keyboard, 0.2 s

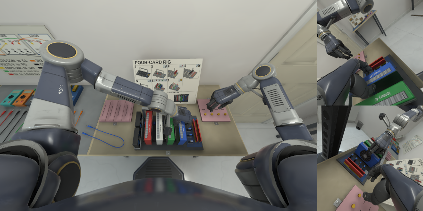R 310 494 299, 0 100 0, -98 0 -17, 38, tips 15 20 125, 24 73 126, 6 73 125, -10 40 66, -21 39 60. L 118 525 216, 3 100 1, -100 3 -5, 28, tips 13 -27 124, 25 -70 125, 7 -71 125, -10 -43 56, -20 -37 58. Base. Head 0 57. Camera 645, 0 84 54, 100 0 0

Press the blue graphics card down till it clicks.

R> x1 L> d2 r7 x15
